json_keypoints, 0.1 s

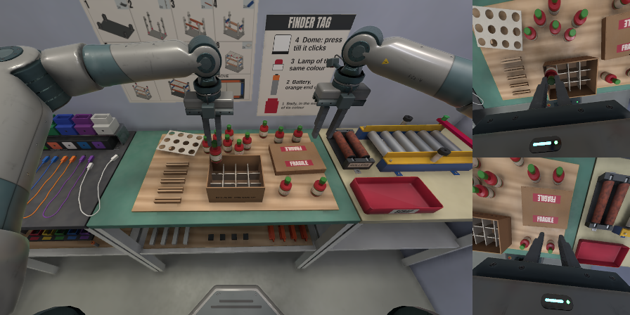R 600 -289 212, 0 0 -100, 0 -100 0, 38. L 575 71 200, 0 0 -100, 1 -100 0, 19. Base. Head 0 48. Camera 135 -1 609, 67 0 -74, 0 -100 0
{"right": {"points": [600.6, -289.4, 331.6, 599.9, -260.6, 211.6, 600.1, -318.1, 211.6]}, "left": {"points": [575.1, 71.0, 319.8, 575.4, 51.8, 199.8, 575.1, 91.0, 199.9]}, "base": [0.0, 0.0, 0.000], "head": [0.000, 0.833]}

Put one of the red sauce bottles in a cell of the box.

{"right": {"points": [600.8, -289.1, 331.6, 600.2, -260.4, 211.6, 600.2, -317.9, 211.6]}, "left": {"points": [574.9, 70.4, 284.0, 575.4, 53.9, 163.9, 575.2, 87.2, 164.0]}}
